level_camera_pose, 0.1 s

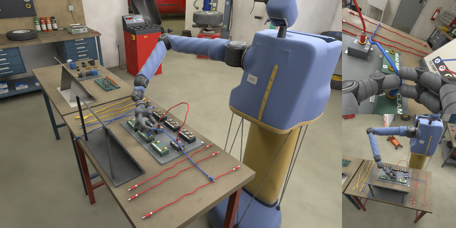R -111 750 1074, 34 40 -85, -79 -36 -49, 0, tips 0 -10 159, 15 8 161, -15 11 160. Base. Camera 830, 1 51 86, 100 -1 0
R472687518534540415421464451000t500500500i500500500m500500500 B500500500

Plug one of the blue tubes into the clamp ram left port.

R472689519535540415420465451000t500498499i500501499
